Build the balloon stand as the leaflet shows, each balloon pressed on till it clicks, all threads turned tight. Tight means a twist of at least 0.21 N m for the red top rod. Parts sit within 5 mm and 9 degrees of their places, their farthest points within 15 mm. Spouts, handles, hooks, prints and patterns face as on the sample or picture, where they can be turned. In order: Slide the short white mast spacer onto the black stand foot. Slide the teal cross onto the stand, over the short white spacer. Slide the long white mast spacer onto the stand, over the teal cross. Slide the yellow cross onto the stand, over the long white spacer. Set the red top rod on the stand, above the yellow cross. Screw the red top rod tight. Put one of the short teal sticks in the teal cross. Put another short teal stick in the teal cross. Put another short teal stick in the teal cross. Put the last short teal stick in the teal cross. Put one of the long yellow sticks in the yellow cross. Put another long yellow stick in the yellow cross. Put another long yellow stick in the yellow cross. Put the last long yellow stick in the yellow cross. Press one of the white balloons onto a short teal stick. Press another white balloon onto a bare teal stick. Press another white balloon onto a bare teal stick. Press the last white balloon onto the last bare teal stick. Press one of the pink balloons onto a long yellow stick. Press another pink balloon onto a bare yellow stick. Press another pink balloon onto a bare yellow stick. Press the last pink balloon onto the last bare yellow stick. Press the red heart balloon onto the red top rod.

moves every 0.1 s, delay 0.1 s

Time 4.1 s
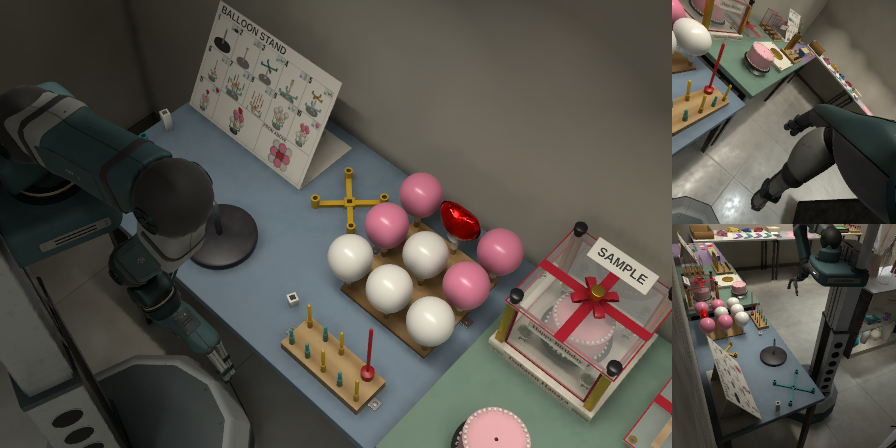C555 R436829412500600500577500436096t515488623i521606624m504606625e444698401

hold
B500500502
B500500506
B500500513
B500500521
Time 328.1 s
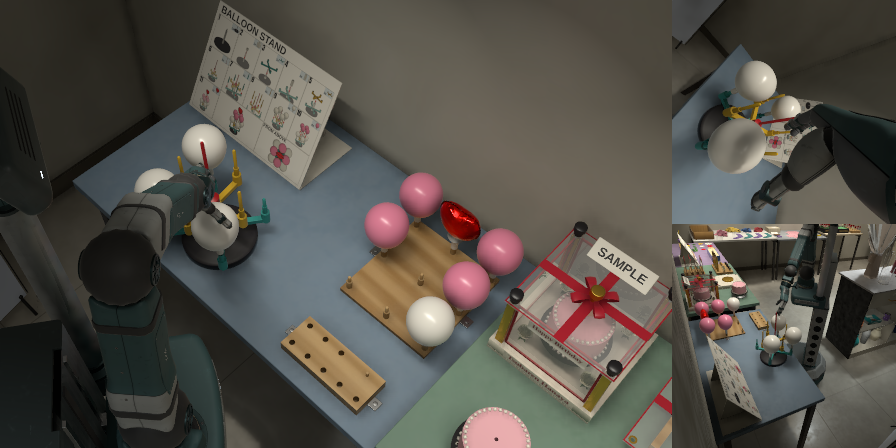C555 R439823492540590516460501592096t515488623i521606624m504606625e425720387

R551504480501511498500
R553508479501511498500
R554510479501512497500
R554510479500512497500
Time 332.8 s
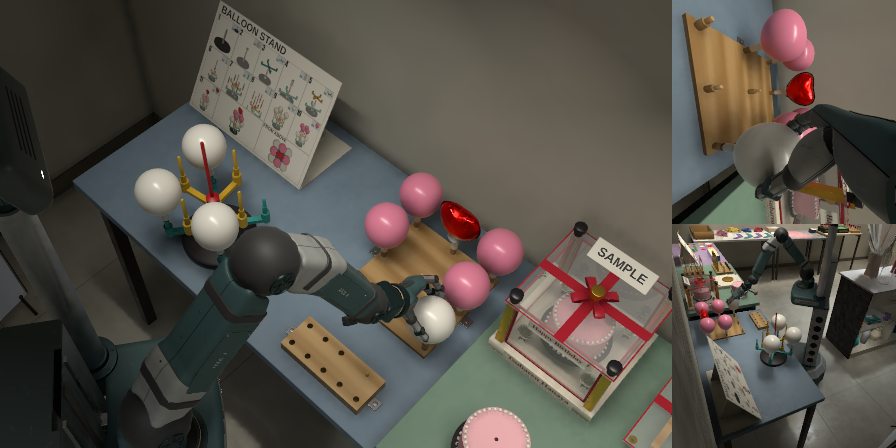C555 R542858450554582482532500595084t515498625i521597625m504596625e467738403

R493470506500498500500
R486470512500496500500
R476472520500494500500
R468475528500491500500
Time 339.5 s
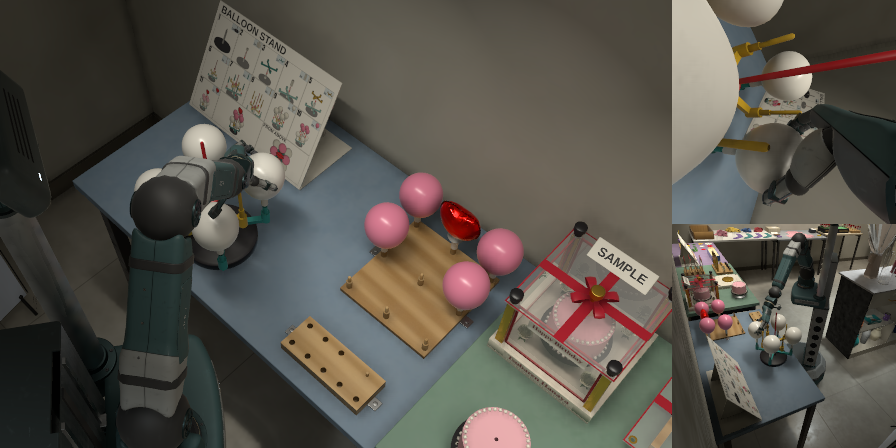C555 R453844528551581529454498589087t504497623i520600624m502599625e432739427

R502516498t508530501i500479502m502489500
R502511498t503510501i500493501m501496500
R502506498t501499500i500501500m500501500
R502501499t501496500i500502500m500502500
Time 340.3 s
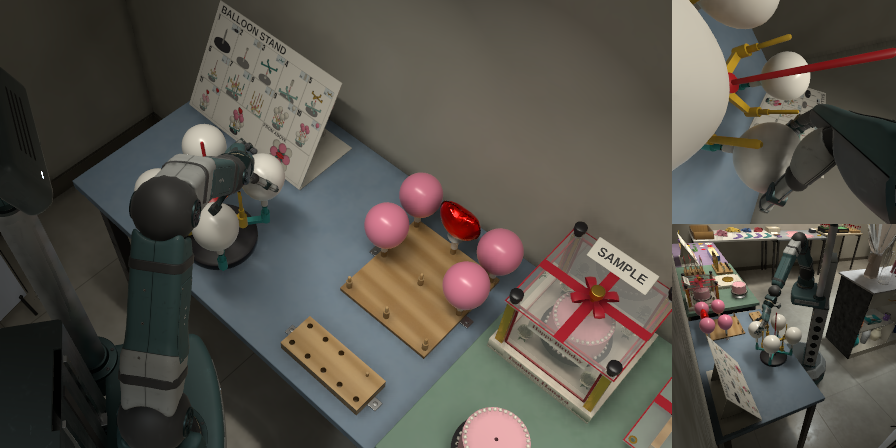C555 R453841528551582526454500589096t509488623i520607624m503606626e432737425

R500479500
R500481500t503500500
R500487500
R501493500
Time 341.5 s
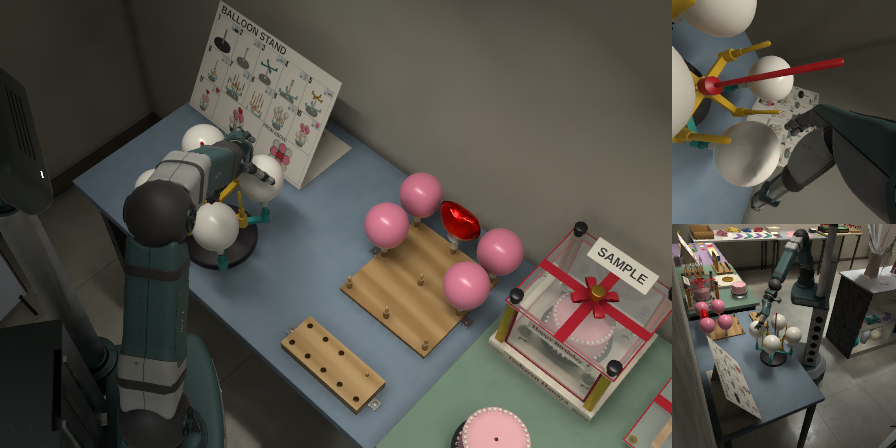C555 R454833528551582526454500589096t515488623i521606624m504606625e431734421

hold
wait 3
R500493500
R501486499
R507481497500501500500
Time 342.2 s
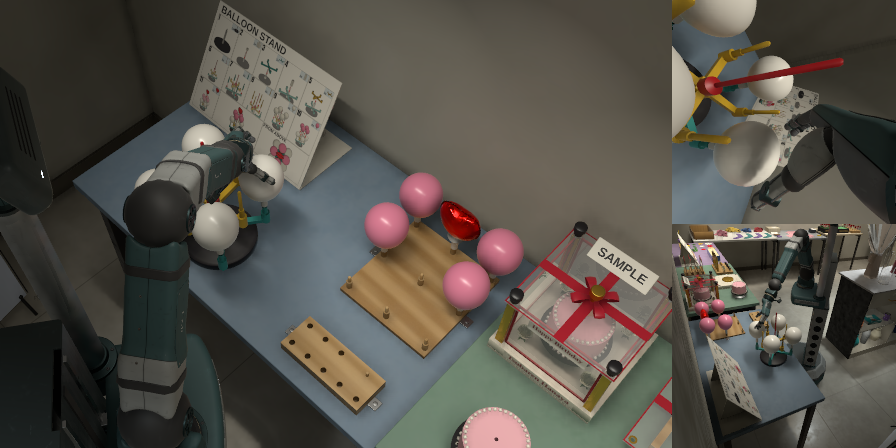C555 R454831528551582526454500589096t515488623i521606624m504606625e431733419

R515480496500503500500
R527486493500505500500
R538494491500507500500
R546503488500509500500
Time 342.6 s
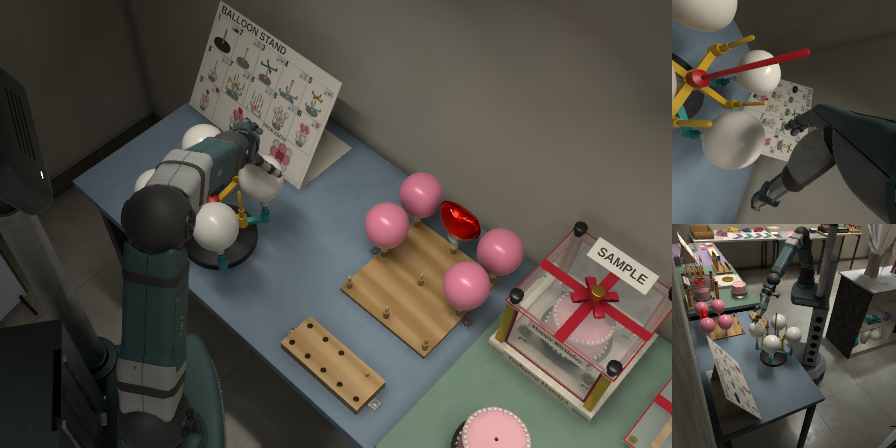C555 R462824525552582524458500591096t515488623i521606624m504606625e434731416

R551510487500510500500
R553514486500510500500
R554515486500510499500
R554516486500510499500
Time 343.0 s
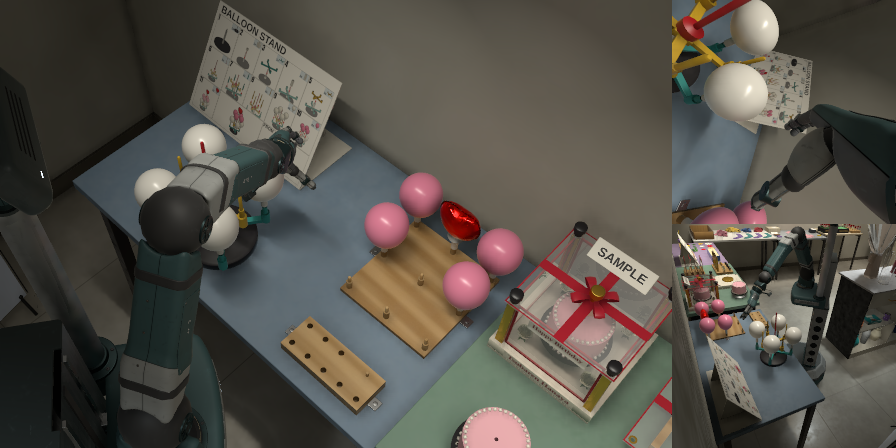C555 R483829520555582516472500596096t515488623i521606624m504606625e441734417

R554516486500510500500
R553518485500509500500
R551520486500509499500
R548525487500508499500
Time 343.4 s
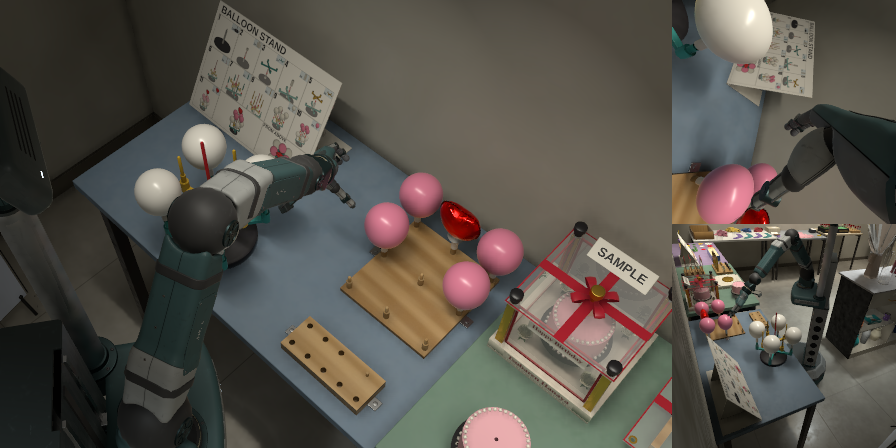C555 R505836514556582508486500599096t515488623i521606624m504606625e450739420

R542530488500507499500
R530533491501505500500
R519533495501503500500
R509531497
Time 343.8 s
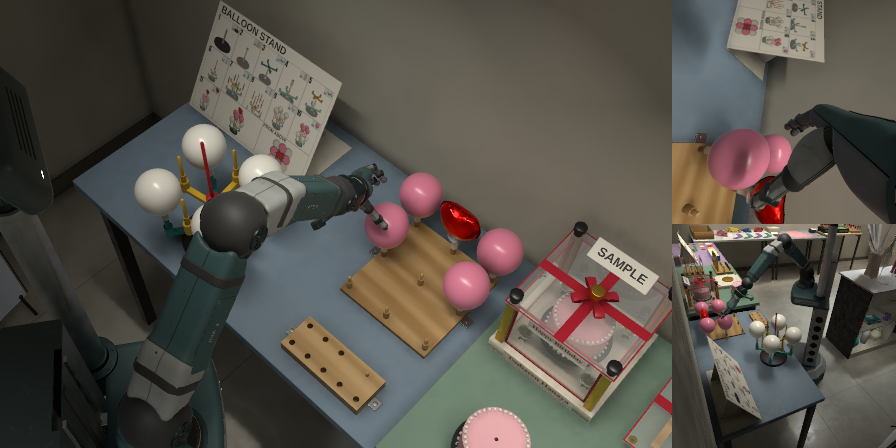C555 R521849510557582503495500600096t515488623i521606624m504606625e459747425

R503528498500500500500
R500523499
R500517500
R500508500
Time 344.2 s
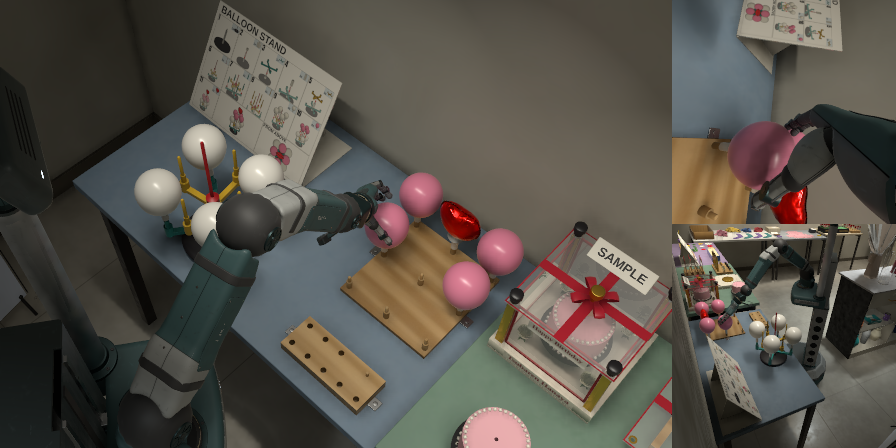C555 R522861509557582502496500600096t515488623i521606624m504606625e462753429

R499503500
hold
hold
R500499500500500500500
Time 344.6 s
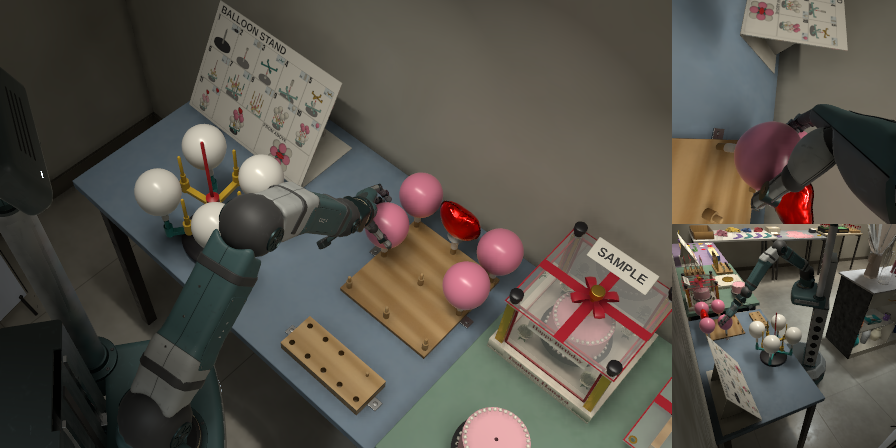C555 R522862509557582503496500600096t515488623i521606624m504606625e462753429

hold
hold
R501499500t500508502i500493502m501495501
Rt500511502i500490502
R501499500m500495500
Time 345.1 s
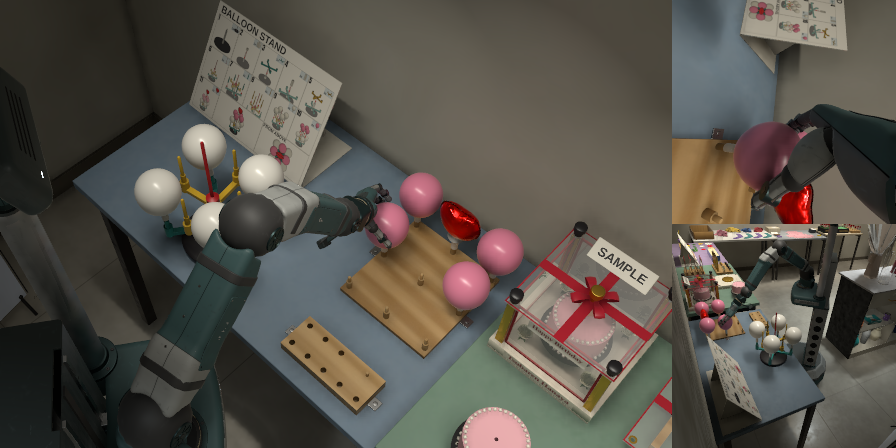C555 R522862509557582503496500600096t515492624i521602625m504604626e462753429

Rt500501500i501500500m500496499
Rm500496499
Rm500495500
Rm500494500
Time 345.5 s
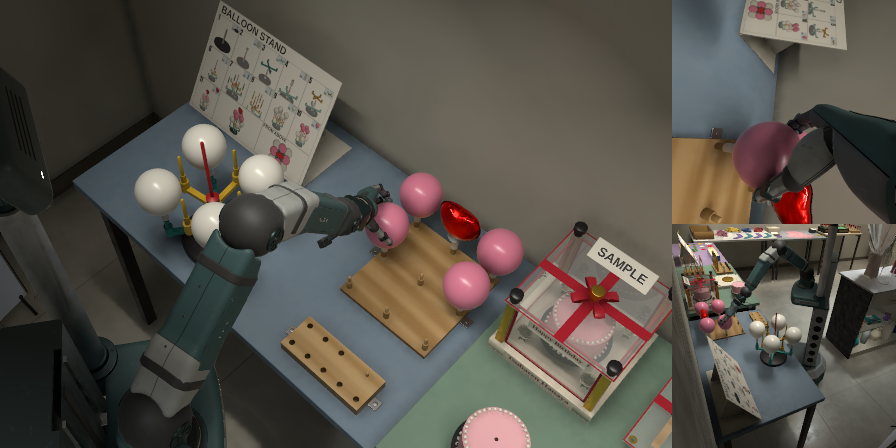C555 R523862509557582502496500600092t515493624i521601625m504599625e462753429

Rt500506502i500497501m500499501
Rt500512502i499494501m500499500
Rt500516502i499492501m500497500
Ri500492501m500495500
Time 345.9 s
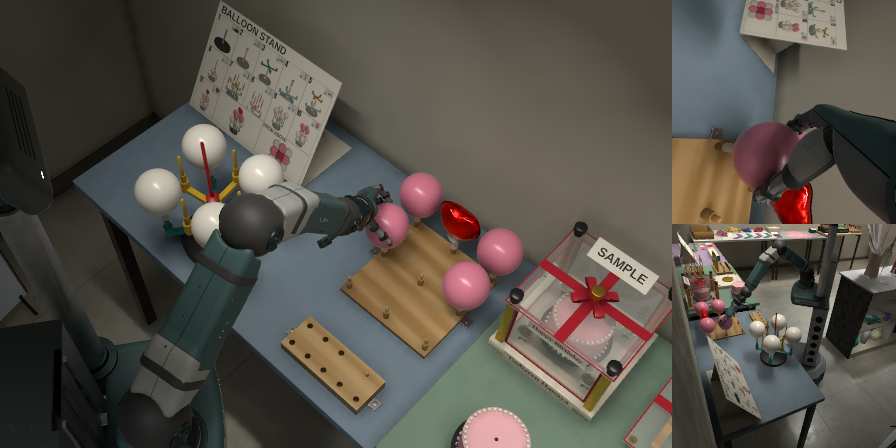C555 R522862509557582502496500600088t515496625i521600625m504598625e462753429

Ri500491502
Rt500512501
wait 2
R500493500
R500486500
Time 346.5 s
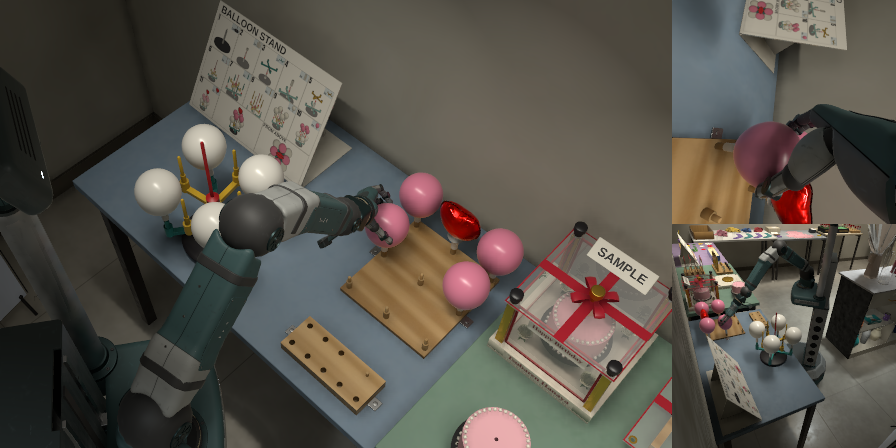C555 R523861509557582502496500600084t515498625i521598626m504597625e462752429

R499478500
R499470501
R496460503500499500500t501511501i500492501m500495500
R491453506500498500500
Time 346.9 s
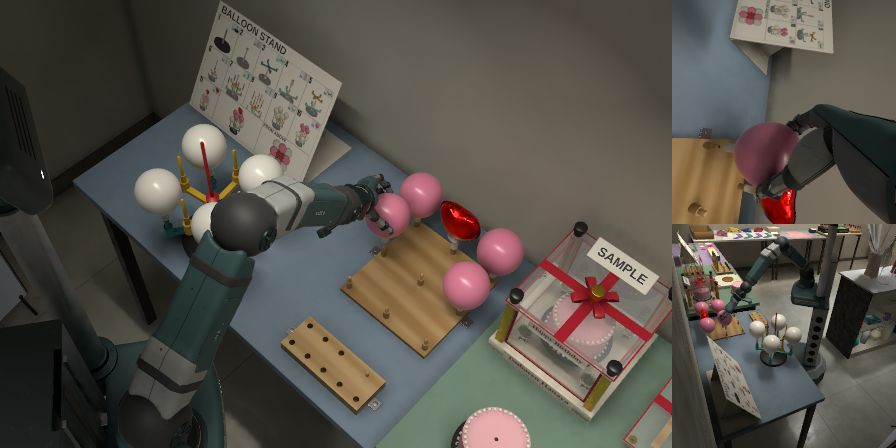C555 R522848510557582503495500600083t515499625i521598626m504596625e458746424

R483451510500497500500
R477453514500495500500
R471458519500494500500
R466463523500493500500
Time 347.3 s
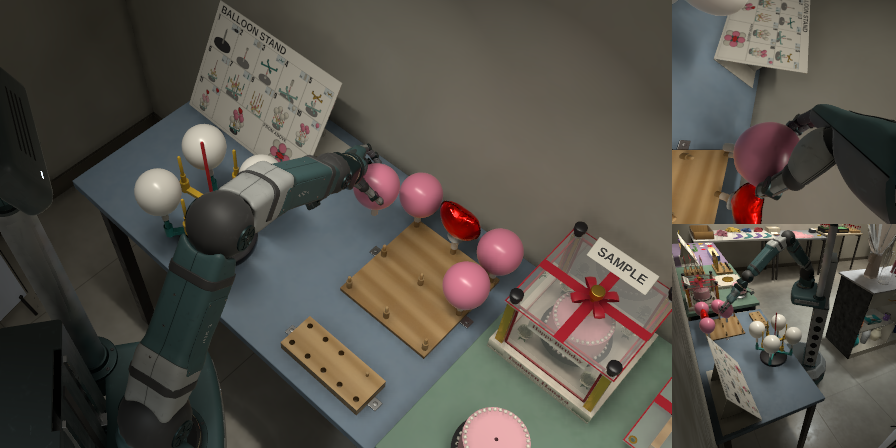C555 R512828516557582507488500599082t515499625i521597626m504595625e450738419

R461469526500492500500
R458475527500491500500
R456479529500491500500
R454483529500491500500
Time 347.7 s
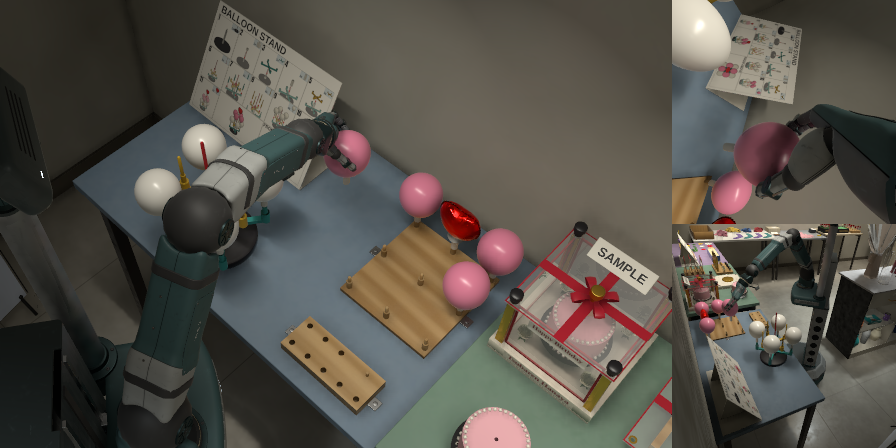C555 R495816528556582514476500597082t515499625i521597626m504595625e443736419

R452485526500491500500
R450485522500491500500
R448485517500491500500
R446485512500491500500
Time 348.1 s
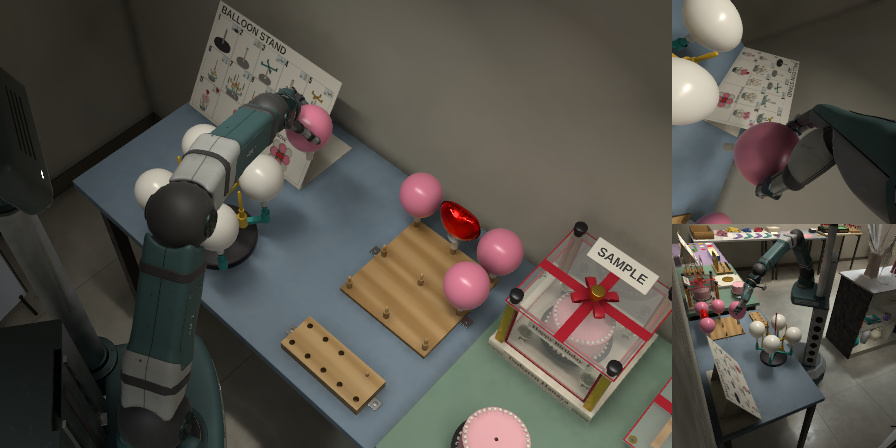C555 R474810538554582521463501593081t515499625i521597626m504595625e437735421

R445485507500491500500
R445485504500491500500
R445486500500491500500
R444485497500491500500
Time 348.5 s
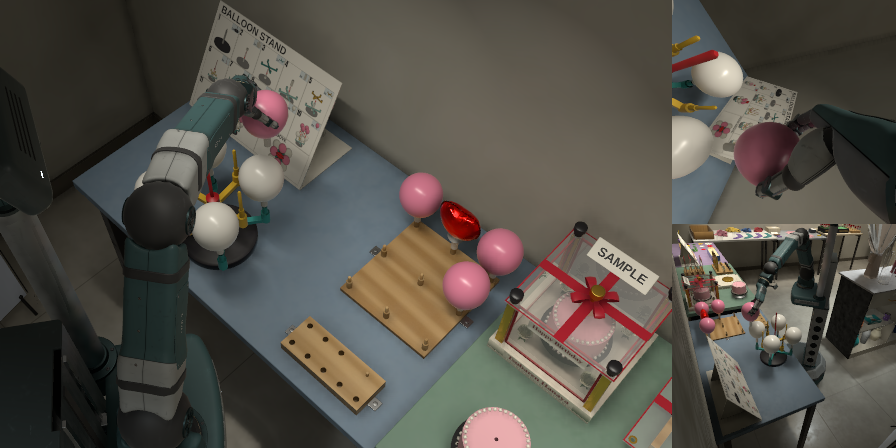C555 R451804540551581528451501587081t515499625i521597626m504595625e430732418

R444486494499491500500
R445486492499491500500
R445489492500491500500
R445492492500491500500
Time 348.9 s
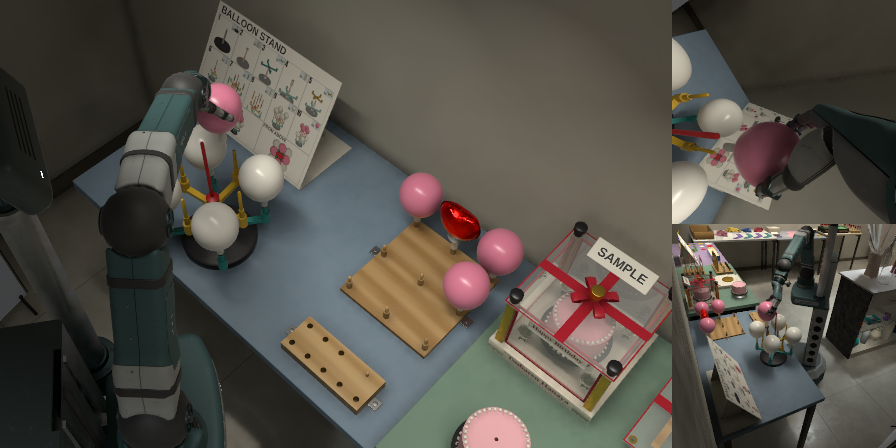C555 R428798537546581535439501579082t515498625i521597626m504595625e423729413

R450499493500491500500
R459507494500493500500
R471516496500495500500
R482522497499497500500
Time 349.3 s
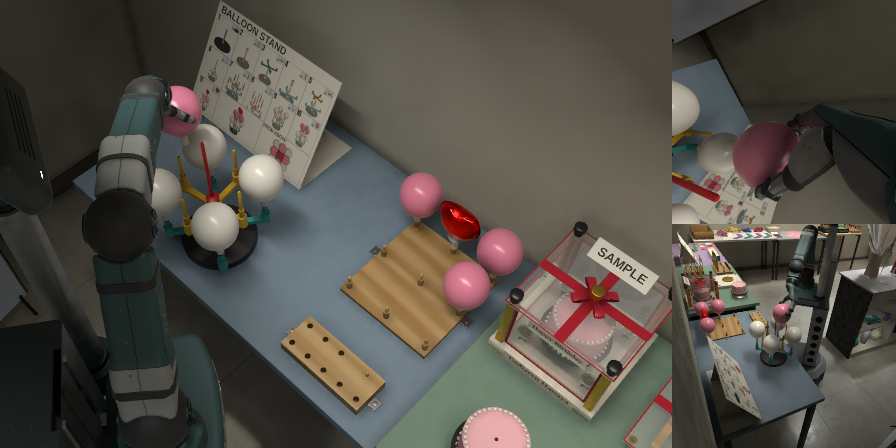C555 R411801535543581540431501572085t515497624i522598626m504596625e419729412

R491521498
R496517499
R498509500
hold
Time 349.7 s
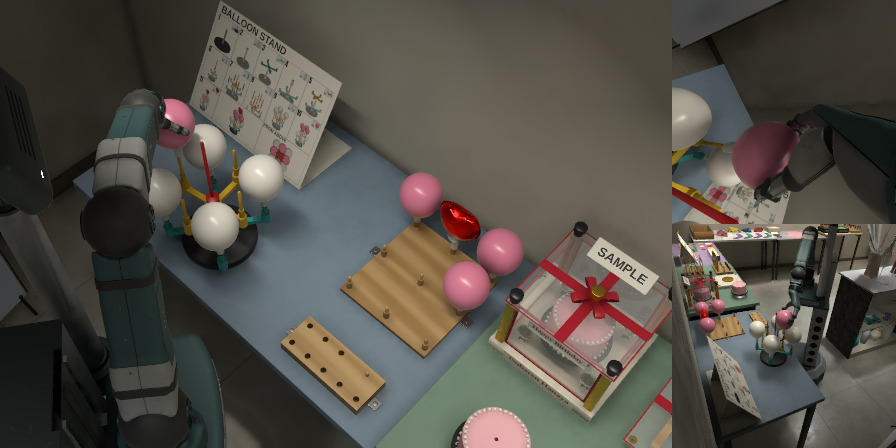C555 R409808535542582539430502571087t515495624i522599626m504597625e419730414

hold
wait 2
R500501500501500500500
R499502501
R499504501500500500500
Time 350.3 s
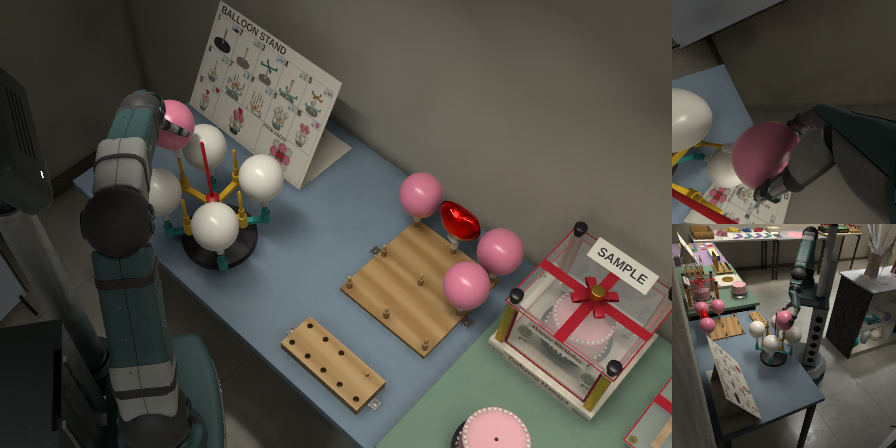C555 R408808535542582540430501571089t515494624i522599625m504597625e418730414

R500505500
R500505499
R500505499
R500506500
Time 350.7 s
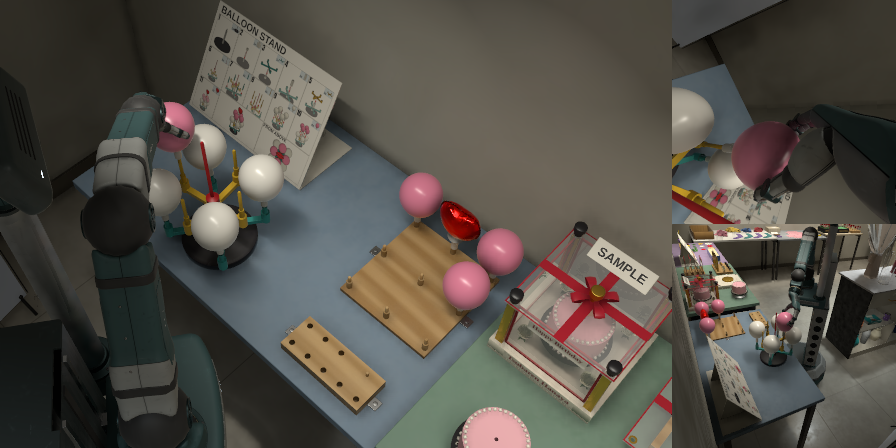C555 R408810535542582540430501571089t515494624i522599625m504597625e418730415

R500506500
R500504500
Rt500516501i499490501
hold
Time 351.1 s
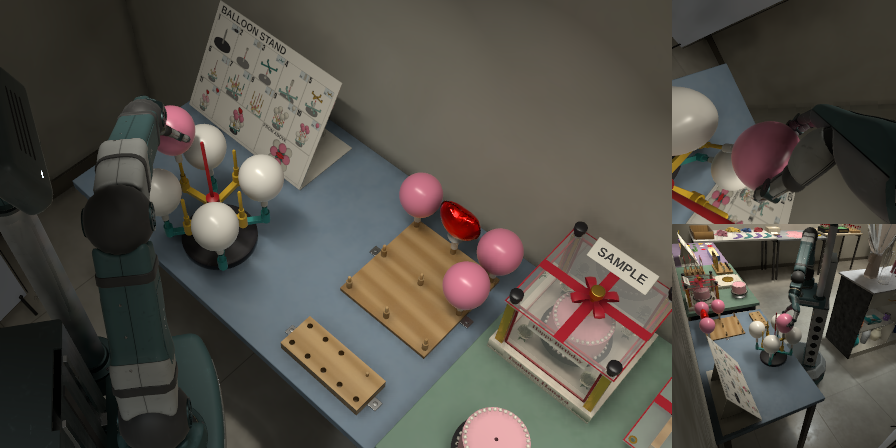C555 R408812535542582540430501571089t515494624i522599625m504597625e418731416

R500500500
hold
R500501500t500524502i499485502m501492500
R500504500t501536500i499477502m501488500
R500507499t502540499i499474502m501486500
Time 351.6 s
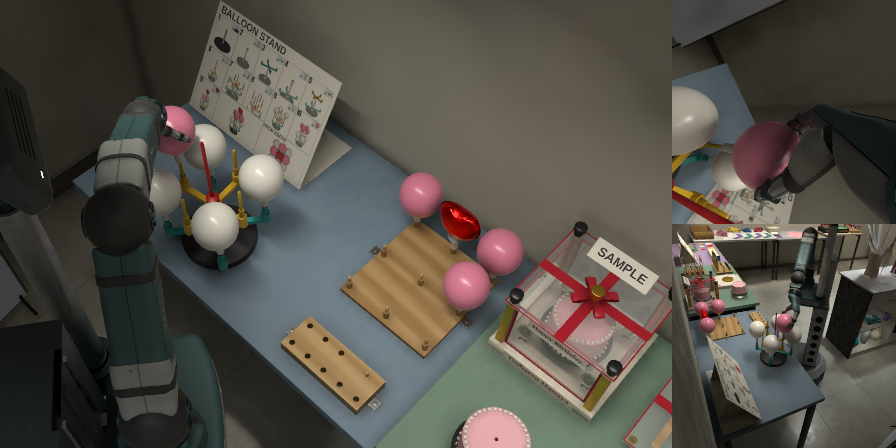C555 R408813535542582540430501571088t515495624i521599625m504597625e418731416

R500507499
R500507500t502540498
R500509500
R500511500
